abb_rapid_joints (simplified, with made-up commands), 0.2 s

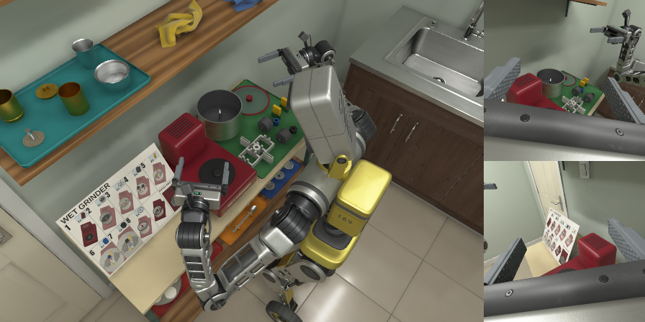R joints 44 41 12 130 -85 76 0, 382 -168 500, 53 84 -8, 85 -53 5, 110. L joints 29 54 41 124 -58 81 -8, 307 271 527, 51 -86 -6, -86 -51 -7, 110. Torso joints 438. Base. Camera -103 670 1348, 33 -47 -82, -81 -58 0
T_ROB_R: MoveAbsJ [43.7,40.9,11.6,130.3,-84.9,75.5,0.4], v10, fine, tool0;
T_ROB_R: g_MoveTo 110.0;
T_ROB_L: MoveAbsJ [29.4,54.4,40.9,124.3,-57.9,81.2,-8.2], v10, fine, tool0;
T_ROB_L: g_MoveTo 110.0;
Set_torso [438.0];
Set_base [0.0,0.0,0.0];

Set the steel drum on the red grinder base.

T_ROB_R: MoveAbsJ [41.9,41.8,10.6,128.5,-87.9,75.5,-0.4], v200, fine, tool0;
T_ROB_L: MoveAbsJ [29.1,56.2,31.9,130.2,-67.4,70.5,-3.2], v300, fine, tool0;
